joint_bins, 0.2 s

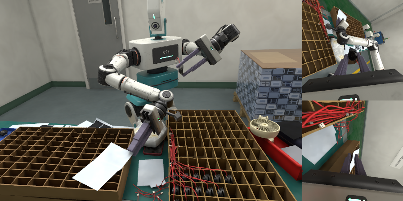R joints 89 46 -105 81 -152 95 20, 616 -525 115, 34 -85 -40, 15 -37 92, 16. L joints 92 -13 -39 33 -79 95 12, 493 -185 313, -35 -77 -54, -47 -36 81, 35. Torso joints 235. Camera 1130 -766 554, -77 49 -41, 56 83 -6

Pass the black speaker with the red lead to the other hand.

127 128 128 125 128 125 127 31 128 128 128 128 128 128 128 59 128
